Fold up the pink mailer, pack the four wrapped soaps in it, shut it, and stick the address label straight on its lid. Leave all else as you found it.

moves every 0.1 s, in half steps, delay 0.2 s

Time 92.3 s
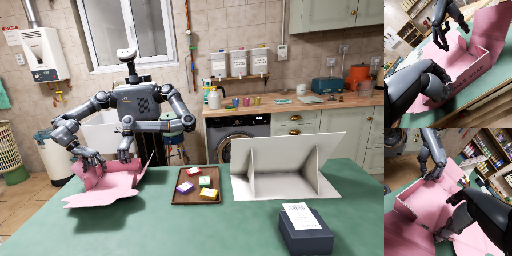C521 R362630483504600492600496497079t517500625i528594627m506597625r487541566e289588559 L392638513499600492507508599000t517457620i524443623m506444622r487445621e483607558

R490498492492500496500t500502499i500497498
R490500492493498497500t500503500i500496498m500495500
R490500492493498497500t500505500i500501499m500496500
R490500492495498496500t500505500i500497500m500495500
R490498492495498496500i500496500m500496500
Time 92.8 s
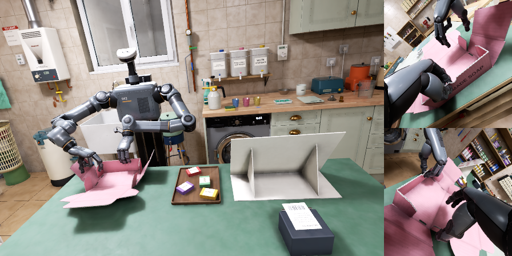C521 R360629482508599486600492498076t517500624i528591625m506592625r487540567e288588561 L392638513499600492507508599000t517457620i524443623m506444622r487445621e483607558

R489500491492498496500t500504500i500496500m500495500 Lt506474486m500510495
R490500492492500496500t500504500i500497500m500496500
R490498492495500496500t500505500i500496500m500495500
R490498492495498496500t500504500m500496500
R490500492492498496500t500504500i500496500m500495500e493496507
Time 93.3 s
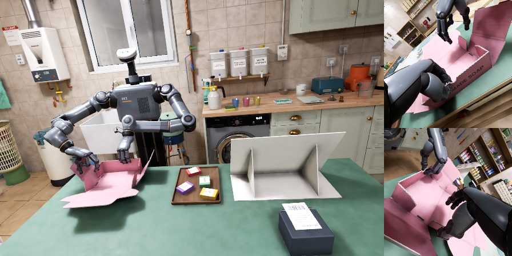C521 R357628480512597480599488500062t517507624i527587625m506585625r487540567e286589563 L392638513499600492507508599000t518457620i524443623m506444622r487445621e483607558

R490500492492498496500t500504500i500496500
R490500492495498496500t500504500i500496500m500495500
R490500492495500496500t500504500i500496500
R490500492493500497500t500504500i500495500m500495500
R490500492493498497500t500504500i500495500
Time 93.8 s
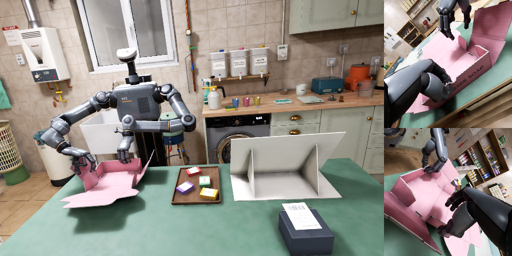C521 R355628478516595474599484502050t517513624i527581625m506578625r487540567e285589565 L392638513499600492507508599000t518457620i524443623m506444622r487445621e483607558

R490500492494498495500t500504500i500495500m500495500
R492500491494498495500t500504500i499495500
R493500493t500504500i500496500
R497500495497500499500t500504500
Rt500507499i500496499m500496499r500501499
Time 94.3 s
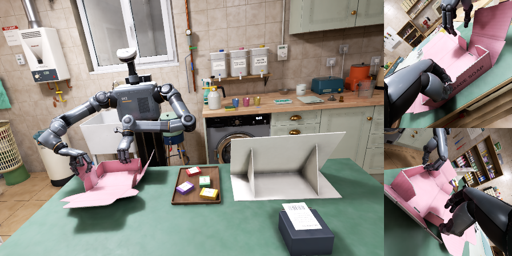C521 R352627476519593469598481505039t517518624i526574625m506573625r487540567e284590567 L392638513499600492507508599000t518457620i524443623m506444622r487445621e483607558

Rt501514497i499492498m500493498r500500497
Rt500501500i500499500m500499500r500501500
R504514495m500501501r500500501
R508540487t499500500i500500501m500499500r500500501
R512558482497500499500t499500500i500499500m500498500r500500501
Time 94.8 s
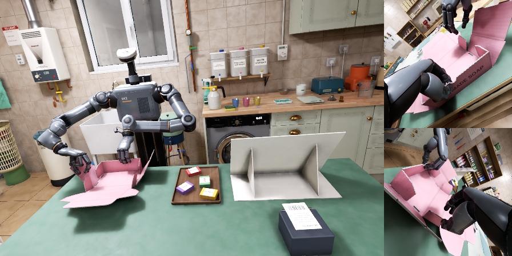C521 R352627476519593468598481505025t518527623i525568624m506568624r487540565e284590567 L392638513499600492507508599000t518457620i524443623m506444622r487445621e483607558

R515562480t500505499i500497499m500497499
R511548485497500499500t501516497i499492498m500493498r500500498
R504522492t500500501i500499500m500500501r500499500
R501506497t501509498i500495499m500495499r500500499
R499502498t499492502i500503501m500503501r500500501
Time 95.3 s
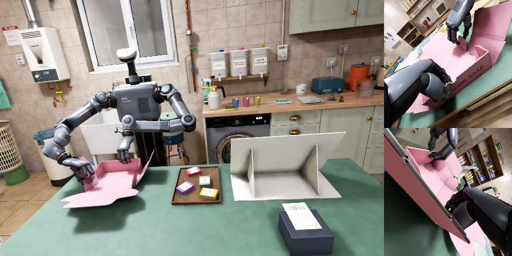C521 R355640472520592466598481505015t517533622i525565623m506564623r487540566e288596565 L392638513499600492507508599000t518457620i524443623m506444622r487445621e483607558

Rt500496501m500501501
Rt500501500i500500501m500499500 Lt505474487i498522489
Rt500500501i500500501m500499501r500500501
Rt500503500i500499500m500498500
Rt501513496i499493498m500493498r500500498 L500514500
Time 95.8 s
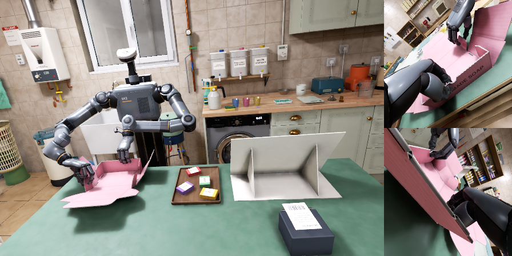C521 R355640472520592466598481505018t517531623i525565624m506564624r487540566e288596565 L392638513499600492507508599000t518457620i524443623m506444622r487445621e483607558

Rt500502499i500497499m500498499r500500499
Rt501508498i500495499m500496498r500500498
Rt499494502i500502501m500501501r500500501
Rt500497501
Rt501509497i500495498m500495498r500500499
Rt500497501i500500501m500501500r500500501
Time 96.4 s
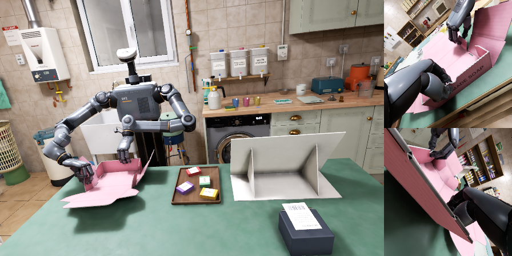C521 R355640472520592466598481505007t517537622i525561624m506560623r487540565e288596565 L392638513499600492507508599000t518457620i524443623m506444622r487445621e482607558

Rt501508498i500496499m500496499r500500499
Rt501515494i499493498m500493497r500500497
Rt502522491i499489496m500489496r500500497
Rm500490496r500500497
Rt503520490i499489495m500488494r500500497
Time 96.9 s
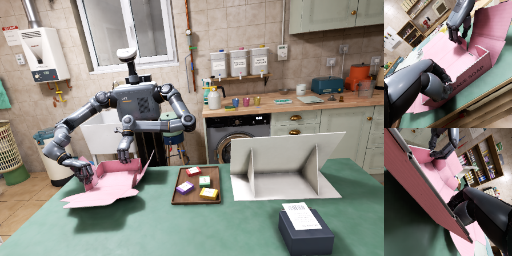C521 R355640472520592466598481505000t518542621i524557623m506557623r487540564e288596565 L392638513499600492507508599000t518457620i524443623m506444622r487445621e482607558

Rt503521490i499488496m500487494
Rr500500497
R501500502494502502500m500487494r500501497
R502498511481506508500t504522489i499488495
R504498517472508512500e466486538
R506498520469508512500m500487493r500501498
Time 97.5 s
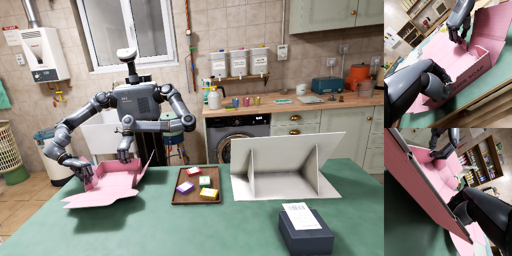C521 R355640472519591464598482505000t517543621i524556624m506556623r487541559e288596566 L392638513499600492507508599000t518457620i524444623m506444622r487445621e482607558

R506498520469508512500
R506498520467508513500
R508500522469508512500
R508500526469508512500
R509504535472510509500
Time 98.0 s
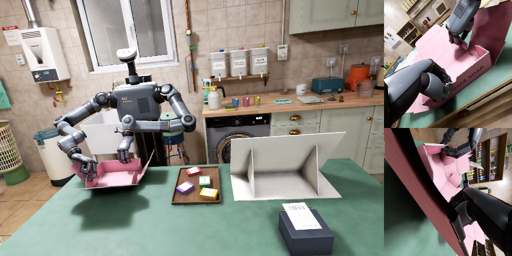C521 R356639476505579439600494501000t517543621i524556623m506556623r487542556e281594576 L392638513499600492507508599000t518457620i524444623m506444622r487445621e482607558

R511508544480514506500
R509512545483516504500
R510518542481516501500
R508520536474514498500
R505520525470508499500
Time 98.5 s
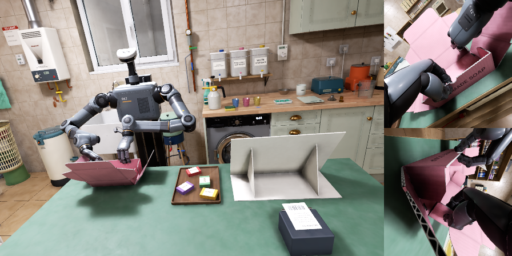C521 R358640486490562422599502489000t517542621i524556624m506556623r487542556e283610594 L392638513499600493507508599000t517457620i524444623m506444623r487444622e482607558

R504520517470504502500
R502520513470502502500
R502518511477500501500
R503514508488500501500
hold
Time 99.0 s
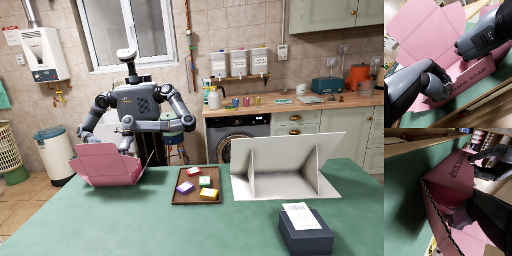C521 R359642490486540409599499484000t517542621i524556623m506556623r487542556e293623609 L392638513499600493507507599000t517457620i524444623m506444623r487444622e482607558

hold
R500518507499500498500
R502522513498500497500
R501524512
R501522509
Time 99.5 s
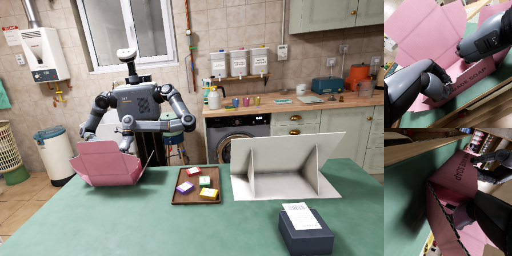C521 R359642491486536408599498484000t517542621i524556624m506556623r487542556e295625612 L392638513499600493507507599000t517457621i524445623m506444623r487444621e482607558

hold
R501520504493500497500
hold
hold
L501508494
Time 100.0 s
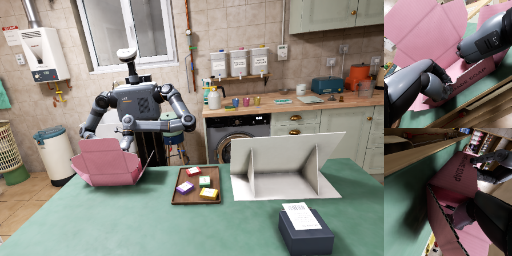C521 R359642492486538408599497484000t517542621i524556624m506555623r487542556e294624612 L392638513499600493507507599000t517458621i524445623m506444622r487444621e482607558

L501502494t506476488i499518491
L501500494t504482492i499514493m500507496
Lt503488495i499510496m500505497r500503499
L501502497t501496499i500503499m500502499r500501500
Lt499500500i500499500m500499500r500499500
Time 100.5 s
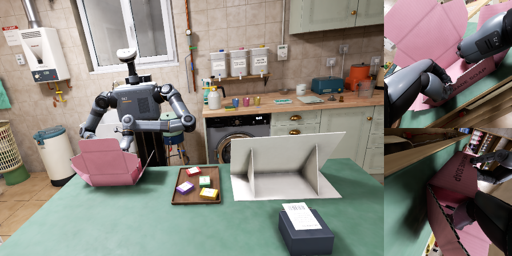C521 R359642492486538409599497484000t517542621i524556624m506555623r487542556e294624612 L392638513499600493507507600000t517459621i524445623m506444623r487444621e482607558

L502502499t500500499i500498500m500498500r500498500
R501520504 Lt500501499i500498500m500498500r500497500
Li500498500m500498500
L500502500t500501500i500497500m500497500r500497500
Lt500502500r500497500
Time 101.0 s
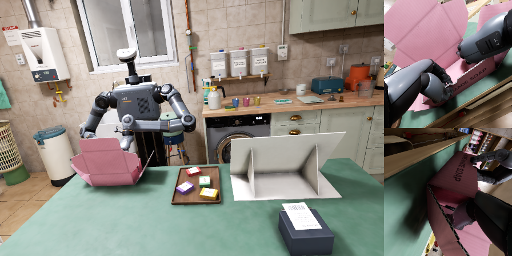C521 R359642492486538408599497484000t517542621i524556624m506555623r487542556e295624612 L392638513499600493507507600003t517462621i524443623m506442623r486442622e482607558

L500502500
hold
Lt500504500i500497500m500497500r500496500
Lt500508501i500495501m500495501r499494499
L500500500t500510502i500495501m500495502
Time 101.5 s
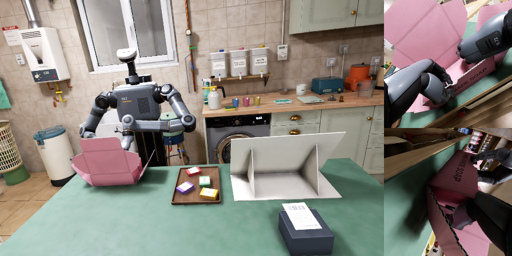C521 R359642492487538408599497484000t517542621i524556623m506555623r487542556e294624612 L392638514499600493507507600009t517465621i525440623m506439623r486438622e482608558

Lt500506502i500496501m500496502
Lt500504501i500495501m500496501r500497500
hold
L500502500m500497500
Lt500501500i500499500
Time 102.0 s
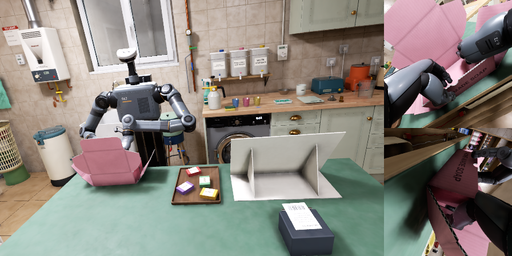C521 R359642492487538408599497485000t517542621i524556623m506556623r487542556e294624612 L392638514499600493507507600026t517474623i525432625m506432625r485432621e482608558

L500494500t500502500i500498500m500498500r500498500e501492494
L500464500e498484487
L502434499500502500500t500503500i500498500m500498500r500498500e497478482
L509432499500510500500e512474489
L519448496500520500500i500499500r500499500
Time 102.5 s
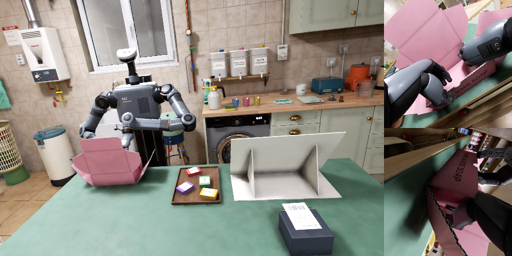C521 R359642492487538408599497485000t517542621i524556623m506556623r487542556e294624612 L392630514499600493507507599030t517476623i526430625m506430625r485429621e482605556

L529462492500530500500
L533472492500534500500i500499500m500499500r500499500
L535474491500536500500
L535476491500536500500
L535476491498536501500
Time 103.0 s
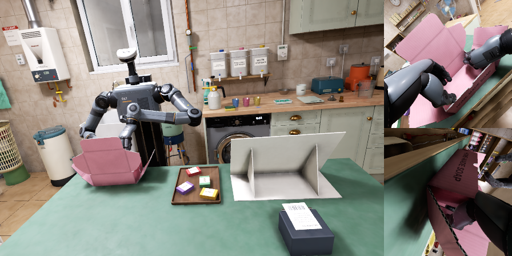C521 R359642492487538408599497485000t517542621i524556623m506556623r487542556e294624612 L399620513497600493531507595033t517478623i526429625m506428625r485428621e492599558

L535476491498536501500t500501501i500499500r500499500
L535476491500538500500
L536478489498536501500t500502500i500499500m500499500r500499500
L537482484496536505500
L538488478496536508500i500499500m500498500r500499500
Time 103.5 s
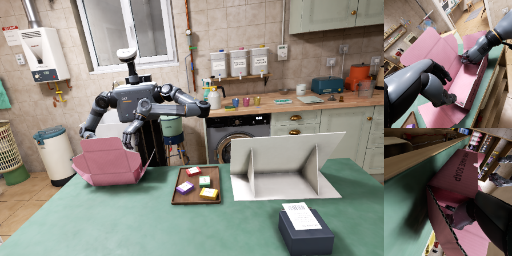C521 R359642492487538408599497485000t517542621i524556623m506556623r487542556e294624612 L408613511495600494561508578035t517479624i526428625m506428625r485427621e506590567

L539490475494534509500m500499500
L539490475492534510500t500501500i500499500m500499500r500499500
L539490475495534511500r500499500
L539488475495534511500t500501500i500499500m500499500r500499500
L538490474494536509500t500501500r500499500
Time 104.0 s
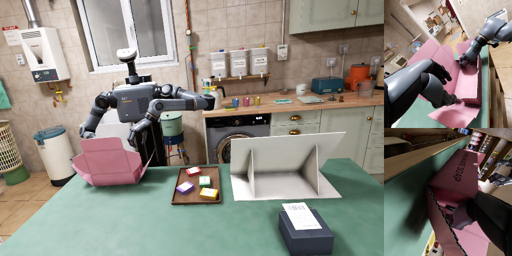C521 R359642492487538408599497485000t517542621i524556623m506556623r487542556e294624612 L419609505483598491584519551038t517480623i526426625m506426625r485426621e515582577

L541494474494536509500
L553508478495534511500
L566524479497534514500
L573532479499534513500
L575534478499536513500
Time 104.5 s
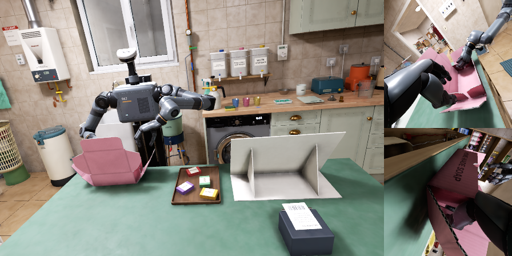C521 R359642492487538408599497485000t517542621i524556623m506556623r487542556e294624612 L430608499471596493593530524039t517481623i526426625m506425625r485425621e515584578

L573536479499536513500
L564534480499532513500
L540520487500520507500
hold
L499502498501502497500
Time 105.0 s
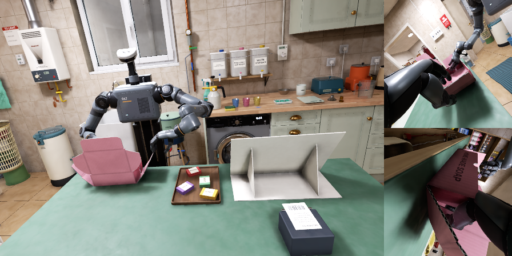C521 R359642492487538408599497485000t517542621i524556623m506556623r487542556e294624612 L449616494457590502590543495039t517481623i526426625m506425625r485425621e510592574

hold
hold
L500522507500496500500
L499552520500492500500
L486560522500492500500
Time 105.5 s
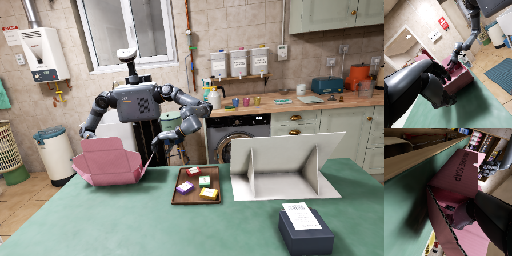C521 R359642492487538408599497485000t517542621i524556623m506556623r487542556e294624613 L449618495458591503591542494039t517481623i526426625m506425625r485425621e509593574

L464542515500494500500t500499500i500502500m500501500r500501500e503514518
L451524510499496503500t500497500r500502500e498510504
L452512504500500507500t501491499i500506499m500503499r500504500
L454508500501500512500t501481496i499511497m500506498
L457506498500500514500t503470490i499518495m500510497r500504500
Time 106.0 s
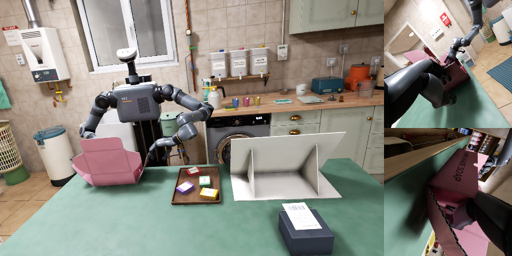C521 R359642492487538408599497485000t517542621i524556623m506556623r487542556e294624612 L442628499457590501590543498036t517480623i526427625m506426625r485426621e510596578

L458506500500500514500t502475492m500509498
L457506498501500519500t501486495i499509498m500506499
L457506498501500526500t500498500i500502500m500502500
L460508498500500532500t499508504i500497502m500499502r500501500
L460510498500500532500t499520507i501490503m500494503r500499500
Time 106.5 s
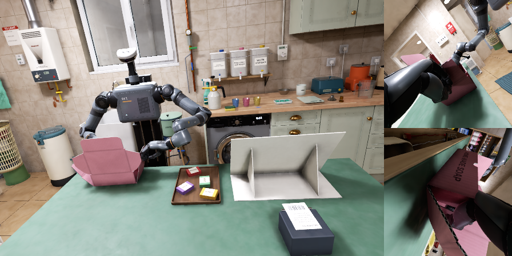C521 R359642492487538408599497485000t517542621i524556623m506556623r487542556e294624612 L429629499441581502581559499000t518453617i525442622m506437622r485431621e505605577

L458510500500500529500m500496502r500502500
L454510500500500522500t499517503i501490501m500492501r500498500e473528499
L451508500500500514500t499509501m500493501e479518495
L461508500
L478504500i500494501
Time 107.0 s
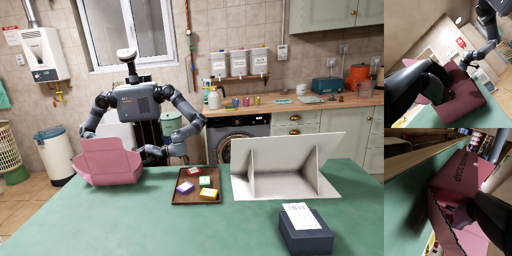C521 R359642492487538408599497485000t517542621i524556623m506556623r487542556e294624612 L417631499424565502565576499026t517475623i525434623m506432624r485430621e497614577

Lt500501500i500497501m500495501
Li500500501
Lt500501500m500495501r500499500
L496506498502500492500t500502500i500499500m500495502r500498500
L493508497500498478500t500501500i500500499m500497501r500499500
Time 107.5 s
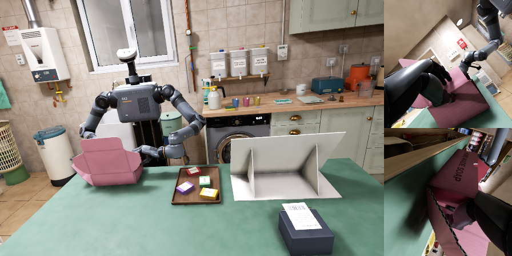C521 R359642492487538408599497485000t517542621i524556623m506556623r487542556e294624612 L414631499423564502564577499033t517477624i526428625m506427624r485429621e496615577

L492508496500498471500t500504500i500497499m500496501r500497500
L491506494500498468500t500501500i500499500m500499500r500499500
L491508494500500468500t500503500i500497500m500497500r500497500
L491510497500500468500
L491512497500500468500
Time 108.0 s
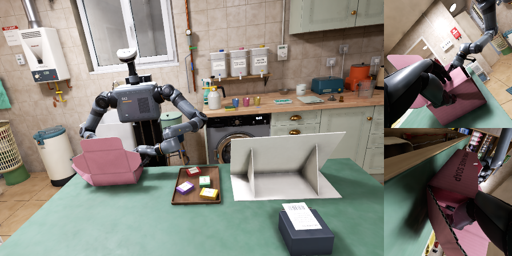C521 R359642492487538408599497485000t517542621i524556623m506556623r487542556e294624612 L413633499441581501581559499039t516480624i526426625m506423625r485426621e500608573

L492514498501500470500m500499500
L492510498500500478500m500501500
L496506498m500502500
Li500500501
Lm500503500
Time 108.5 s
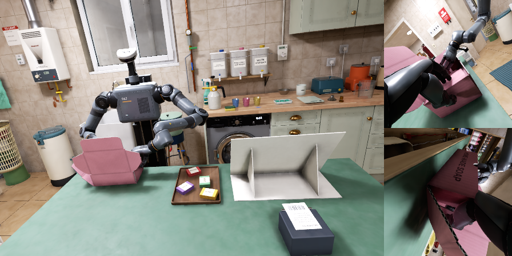C521 R359642493487538408599497485000t517542621i524556623m506556623r487542556e294624612 L412635499459591501591541499041t516481624i526425624m506422625r485425621e501603569

Li500499501m500501500r500501500
L499510498500500490500t501496500i500502500m500502500r500505500e503484491
L496518498501500473500t501493499i500504499m500502499e501472480
L496522498501500466500e496470473
L497522499501500466500t500494499i500504499m500503499r500501500e493476476
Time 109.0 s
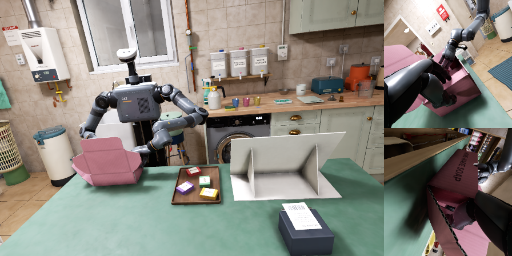C521 R359642493487538408599497485000t517542621i524556623m506556623r487542556e294624612 L412636499464593500593536499040t517480624i526425625m506422625r485427621e501601569

L502520499500500468500m500502500r500501500e491478477
L501518497500500468500t500498500m500502500
L501514497500500476500t500498500i500503500m500502500
hold
Li500503500r500501500
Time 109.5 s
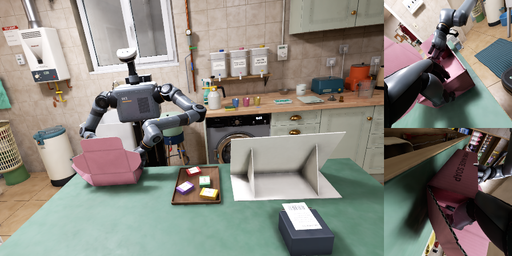C521 R359642493487538408599497485000t517542621i524556623m506556623r487542556e294624613 L412641499493600500600507499029t517473623i526428624m506426624r485429621e499594562

Lt500498500i500503500m500501500
Li500503500m500502500r500501500
Li500503500
L502504499t500499500i500504500
L500510500501500497500t500499500m500501500r500501500
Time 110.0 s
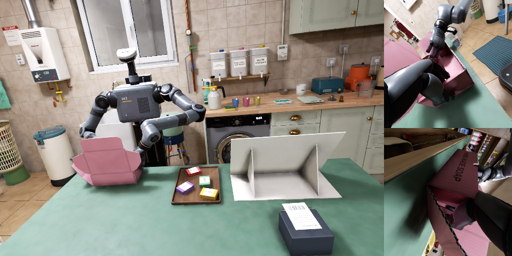C521 R359642493487538408599497485000t517542621i524556623m506556623r487542556e294624613 L412641499495600500600505499025t517470623i526430624m506428624r485430621e498594561

L497518499501500494500t500506501i500500501m500502500
L497522499500500493500i500499500
L499520498498500494500t500503501r500502500
L502514499500500500500t500497499i500504499m500500501r500505500
L505506497502500506500t501485497i499510498m500503500
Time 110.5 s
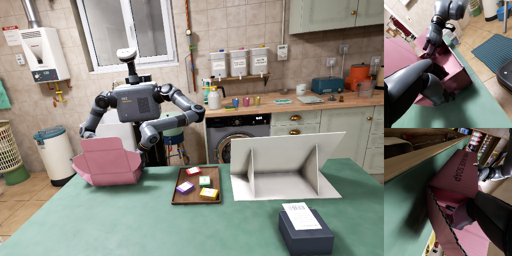C521 R359642493487538408599497485000t517542621i524556623m506556623r487542556e294624613 L412645499500600500600500499028t517475623i526430625m506430624r485431621e497594560

L508504497500500510500t502475492i499516496m500506498r500504499
L511504498499498513500t504466485i498522492m500510496r500506498
L511502498501498516500t504467484i498523492m500510496r501507498
L509502496501500519500i498523491m500510496
L503500498500500522500t504473487i498519493m500507498r500506499
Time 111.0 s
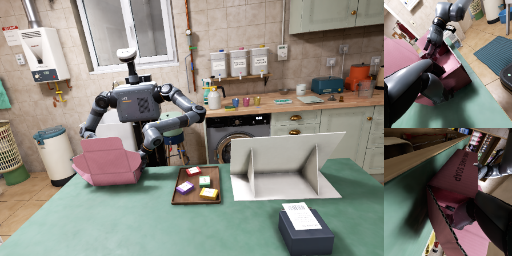C521 R359642493487538408599497485000t517542621i524556623m506555623r487542556e294624613 L414646499490599500599510500008t517461620i525438623m506436622r486436620e499597563

L502498499500500522500i498519493m500506499r500503499
L503498498500500522500t505475488i498520492m500507498r500504499
L503500498499500520500t505474487i498521491m500509497
L503500498499500513500i498522491
hold
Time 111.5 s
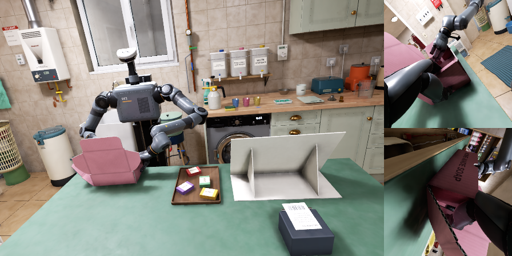C521 R359642493487538408599497485000t517542621i524556623m506555623r487542556e294624613 L415646499473596500596527499003t517458620i525439624m506438623r486437621e500600567

Lm500509496r500506498
hold
L501498497t505475488i498519492
L501502497t504481492i499516494m500507497r500504499
L501506497t504484494i499514495m500506498
L501510497t503487496i499512496m500505498
